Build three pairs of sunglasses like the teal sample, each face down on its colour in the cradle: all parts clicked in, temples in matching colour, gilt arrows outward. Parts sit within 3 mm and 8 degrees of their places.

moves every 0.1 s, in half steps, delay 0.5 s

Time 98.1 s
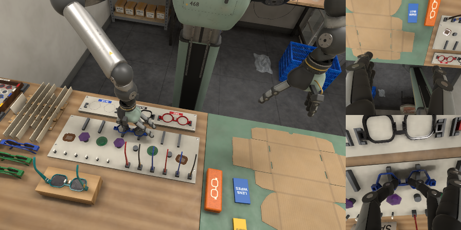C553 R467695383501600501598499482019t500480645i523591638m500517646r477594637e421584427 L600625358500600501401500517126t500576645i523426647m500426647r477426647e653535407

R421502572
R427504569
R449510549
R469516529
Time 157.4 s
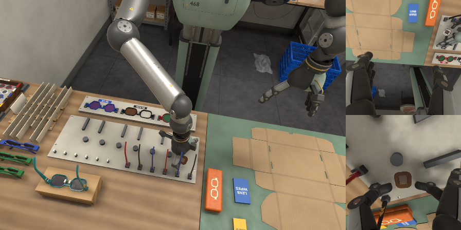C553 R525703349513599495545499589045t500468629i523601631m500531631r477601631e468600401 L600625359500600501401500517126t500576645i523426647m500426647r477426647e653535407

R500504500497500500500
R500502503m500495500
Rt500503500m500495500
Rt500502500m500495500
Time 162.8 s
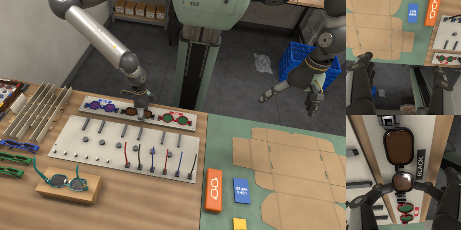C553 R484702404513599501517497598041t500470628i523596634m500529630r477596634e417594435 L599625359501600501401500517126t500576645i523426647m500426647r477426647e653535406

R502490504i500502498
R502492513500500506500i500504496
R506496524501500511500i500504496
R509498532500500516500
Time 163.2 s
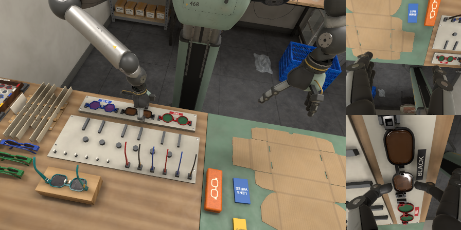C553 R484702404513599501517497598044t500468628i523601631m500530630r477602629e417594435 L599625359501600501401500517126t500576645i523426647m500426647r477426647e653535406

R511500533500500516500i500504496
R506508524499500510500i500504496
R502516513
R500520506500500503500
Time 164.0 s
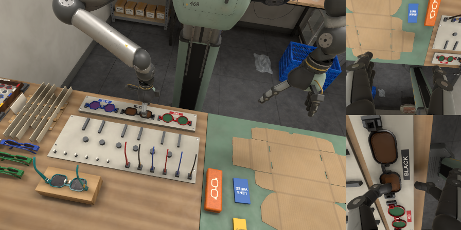C553 R486703412502600500517499598044t500468628i523600632m500530630r477602629e421596429 L600625359501600501401500517126t500576645i523426647m500426647r477426647e653535406

R501524508m500500501
Rt500498507
R501522508507498498500t500497508
Rt500497509m500500502
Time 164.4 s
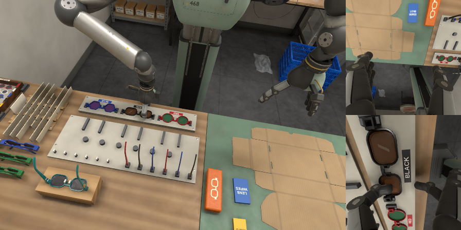C553 R486704411501600498518502598043t500470624i523600632m500530630r477602629e422597429 L600625359500600501401500517126t500576645i523426647m500426647r477426647e653535406

Rt500496510
hold
R499512510t500495510
R499498510t500494510
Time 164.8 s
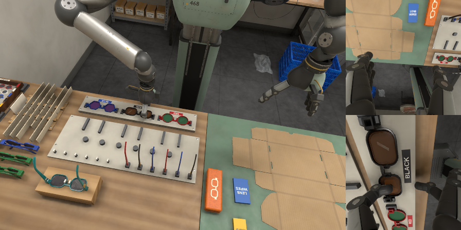C553 R486705411501600498517502598043t500470624i523600632m500530629r477602629e422597429 L599625359500600501401500517126t500576645i523426647m500426647r477426647e653535406

R499478507t500494509e502480491
R499460504t500494507
R502456501503500500500t500498501
R502466504t500503495m500500499
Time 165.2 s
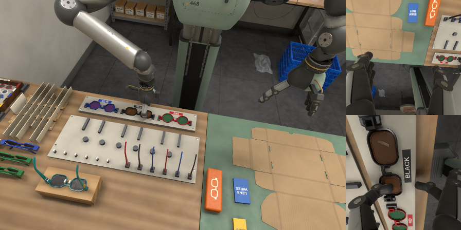C553 R486704411501600498517502598043t500470627i523600632m500530631r477602629e421597429 L600625359500600501401500517126t500576645i523426647m500426647r477426647e653535406

R500482503t500504493
hold
R500498500
hold
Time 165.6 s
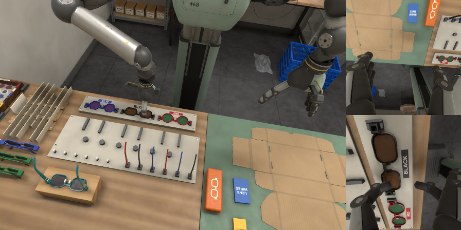C553 R486696412501600500517500599048t500465636i523600632m500530631r477602629e421592429 L599625359501600501401500517126t500576645i523426647m500426647r477426647e653535407

Rm500500501
Rt500495506m500505506
Rt500482515m500519514
Rt500467517m500534516
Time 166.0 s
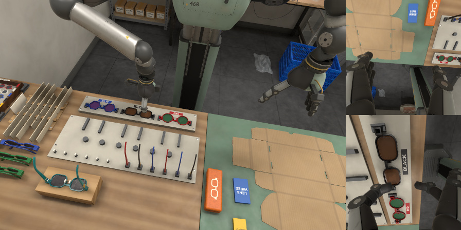C553 R486695412501600501517499599044t500468629i523600632m500530630r477602629e421591429 L599625359501600501401500517126t500576645i523426647m500426647r477426647e653535407

Rt500462510m500537510
hold
Rt500484498m500511499
Rt500494499
hold
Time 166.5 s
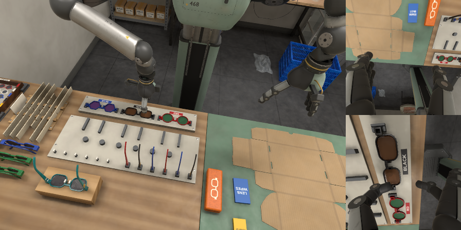C553 R486694412501600501517499599065t500459639i523600632m500542641r477602629e421591429 L599625359501600501401500517126t500576645i523426647m500426647r477426647e653535407

R499496502t500499500
R497482500
R494468492t500502500i500503497m500498500
R477470469t500505500m500495500
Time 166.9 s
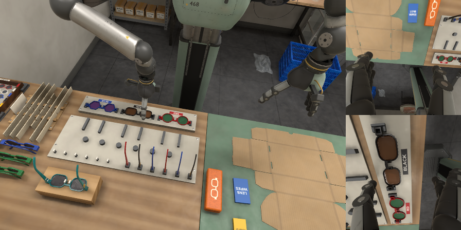C553 R486695412501600501517499599126t500425645i523600632m500573647r477602629e421591429 L599625359501600501401500517126t500576645i523426647m500426647r477426647e653535406

R458480442t500509500m500492500
R445490426t500510500m500490500
R442498417t500510500m500490500
R441502416t500509500m500489500e504486493
R441502419m500489500
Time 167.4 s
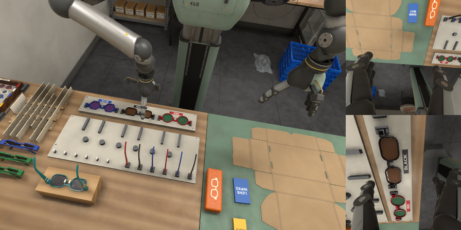C553 R484690410501600501517499599126t500426645i523599632m500572647r477602629e419587430 L599625359501600501401500517126t500576645i523426647m500426647r477426647e653535406

R442500420499502502500t500506500m500489500
R444500419t500506499m500489499
R444500419t500507499m500489500
R442502417t500508499m500489500
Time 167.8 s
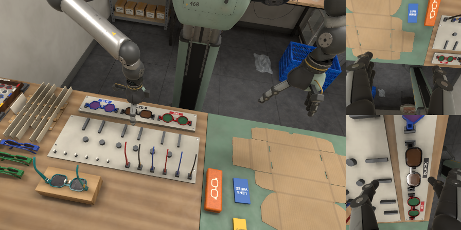C553 R472689393501600501517499599106t500437646i523599632m500560647r477602629e418584431 L599625359501600501401500517126t500576645i523426647m500426647r477426647e653535407

R444502419t500508500m500488500
R442502420t500509500m500488500
R444500424t500509500m500488500
R450502430t500509500m500488500
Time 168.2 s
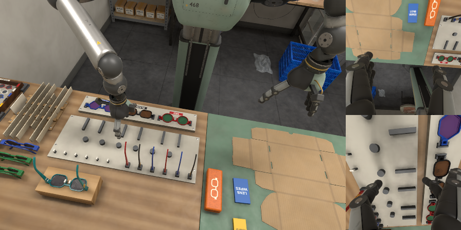C553 R459690374501600501518499598085t500444645i523599632m500547646r477602629e421584427 L599625359501600501401500517126t500576645i523426647m500426647r477426647e653536407

R466510451t500509500m500488500
R478516473t500510500m500489500
R489510491t500511500m500495500
Rt500512500m500496500
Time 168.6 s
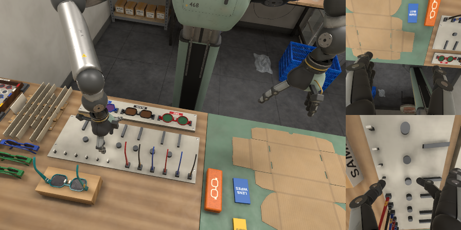C553 R447690356501600501517499598064t500452645i523599632m500534647r477602629e430585418 L599625359501600501401500517126t500576645i523426647m500426647r477426647e653536407

Rt500512500
R502500501t500512500m500498500
R502508501t500502499m500497499
R500518503t500502499i500501499m500494498r500496503
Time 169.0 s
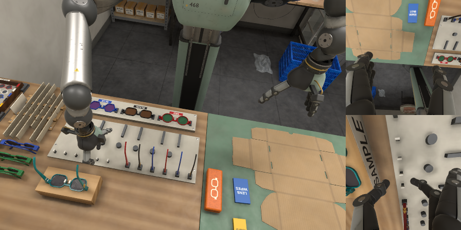C553 R440693346501600501517499598040t500462645i523599632m500520647r477602629e437588413 L599625358501600501401500517126t500576645i523426647m500426647r477426647e653536407

R500520503t500503500i500504497m500499500r500501500
R500520503t500504500m500501500
Rt500504500m500503501
Rt500501500m500500501r500501499
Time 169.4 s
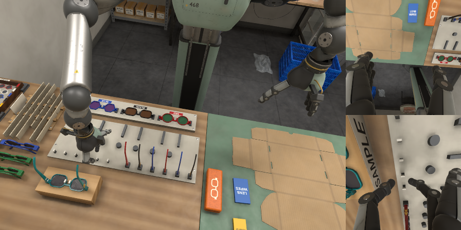C553 R440694346501600500517500598024t500476645i523599632m500518647r477602629e437589413 L599625359501600501401500517126t500576645i523426647m500426647r477426647e653536407

R500498503t500502499i500500499m500496499r500497503
Rt500502500i500502498m500501500r500501500
Ri500503497
Ri500504496r500501499
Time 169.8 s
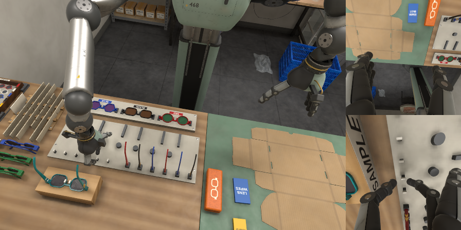C553 R440698346501600501517499598021t500478645i523600631m500516646r477602629e438591412 L599625359501600501401500517126t500576645i523426647m500426647r477426647e653536407

hold
R500496506i500504496
Ri500504496r500502498
Ri500504496
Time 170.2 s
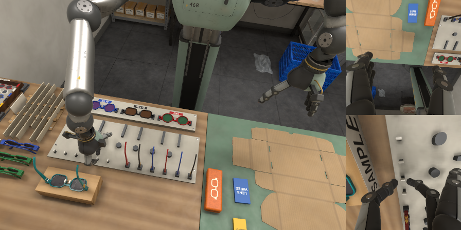C553 R440699346501600500518500598018t500479644i523599633m500515646r477602629e438591412 L599625359501600501401500517126t500576645i523426647m500426647r477426647e653536407

hold
Rr500503497
hold
Ri500504496
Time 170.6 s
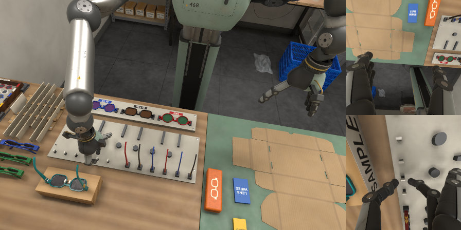C553 R440698346500600500518500598020t500480645i523599633m500518646r477601631e438591413 L599625359501600501401500517126t500576645i523426647m500426647r477426647e653536407

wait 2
R502508501
R503518500t500501500m500499500r500502498
R502514501t500504500m500496500
R500504503
Rt500504500m500496500
Rt500504500m500495500
R500498503t500504500
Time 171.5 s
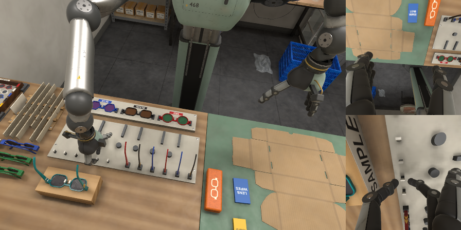C553 R440700346501600500518500598020t500480645i523598633m500518646r477601631e439593412 L599625359501600501401500517126t500576645i523426647m500426647r477426647e653536407

Rt500504500m500495500
Rt500502499i500504496m500496498
Rt500504498i500502498m500491496r500500499
Rt500507497i500498501m500487494r500497503
